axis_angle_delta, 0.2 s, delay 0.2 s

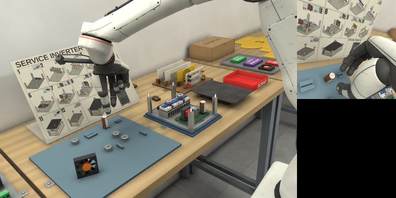R 696 37 95, 0 0 -100, 63 -78 0, 29, tips 21 41 176, 34 91 178, 8 91 177, -14 57 94, -30 55 85. Base. Camera 9 607 512, 60 -68 -42, -77 -63 -7

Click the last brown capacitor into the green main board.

position: 0.3 0.1 -0.5; gripper: 2.9; thumb: 0.0 -0.1 0.0; index: 0.0 0.2 0.0; middle: 0.0 0.2 0.0; ring: 0.0 0.0 -0.1; little: 0.0 0.0 0.0
base: 0.0 0.0 0.0
